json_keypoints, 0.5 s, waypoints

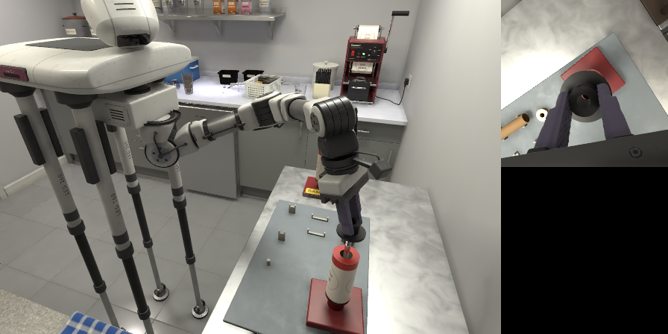R 850 -140 284, 31 -8 -95, -26 -96 -1, 28. Base. Camera 872 -641 687, -39 77 -50, 90 44 -1
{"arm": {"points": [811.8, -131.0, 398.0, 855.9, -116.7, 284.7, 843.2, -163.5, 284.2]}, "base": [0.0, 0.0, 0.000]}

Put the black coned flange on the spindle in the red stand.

{"arm": {"points": [812.0, -131.2, 358.0, 852.3, -130.6, 244.6, 847.1, -149.9, 244.4]}, "base": [-0.2, 0.0, 0.000]}
